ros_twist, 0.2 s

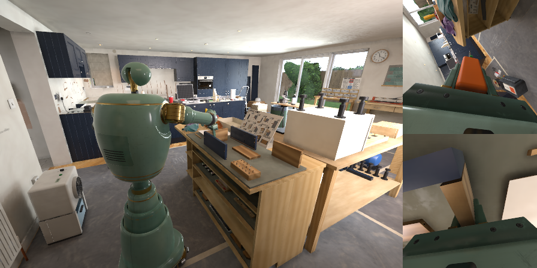R 638 -329 924, 11 -12 -99, 75 66 0, 18. L 596 265 965, 94 -1 -35, -28 57 -77, 42. Base. Camera -759 -628 1431, 91 27 -32, 28 -96 -1

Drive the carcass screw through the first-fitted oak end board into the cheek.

right_twist: {linear: {x: 0.000, y: 0.000, z: 0.000}, angular: {x: 0.00, y: 0.00, z: 0.00}}
right_gripper: {position: 0.000}
left_twist: {linear: {x: -0.088, y: -0.325, z: -0.091}, angular: {x: 0.88, y: -0.42, z: -0.92}}
left_gripper: {position: 0.032}
cmd_vel: {linear: {x: 0.000, y: 0.000}, angular: {z: 0.00}}
